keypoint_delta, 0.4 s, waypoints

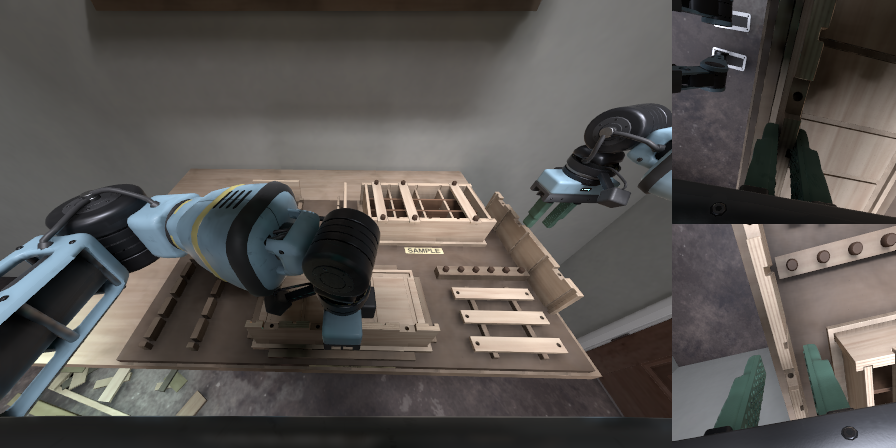R 462 354 363, -1 100 1, -100 -1 2, 34. L 10 396 145, 1 100 -1, 2 1 100, 12. Base. Head 0 45. Camera 1369, 0 71 71, 100 0 0

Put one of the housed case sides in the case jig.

R500504500 L502502500497501488498501512 B500500500 E501500
